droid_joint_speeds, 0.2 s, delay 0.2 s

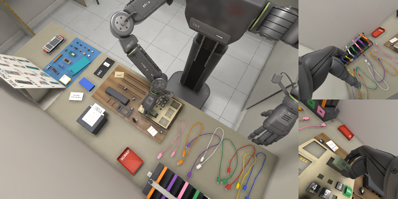R joints 85 21 -126 101 32 -63 113, 510 -56 898, 2 -1 -100, 100 -4 2, 25, tips 13 19 104, 21 57 105, 5 57 105, -8 35 48, -18 34 43. L joints 128 89 -107 131 79 -78 43, 424 333 1207, 0 0 -100, -100 0 0, 81, tips 13 10 103, 18 -89 104, 3 -90 105, -11 -90 102, -24 -88 86. Torso joints 830. Base. Camera 711 111 1738, -28 -23 -93, -58 81 -3

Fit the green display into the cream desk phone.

[-0.03, -0.01, 0.03, -0.02, -0.01, -0.01, -0.02, 0.88, 0.000, 0.000, 0.000, 0.000, 0.000, 0.000, 0.000, 0.000, 0.000, 0.000, 0.000, 0.000, 0.000, 0.000, 0.000, 0.00, 0.01, 0.00, 0.00, 0.00, 0.00, -0.01, 0.00, 0.000, 0.000, 0.000, 0.000, 0.000, 0.000, 0.000, 0.000, 0.000, 0.000, 0.000, 0.000, 0.000, 0.000, 0.000, 0.000, 0.000, 0.000, 0.00]
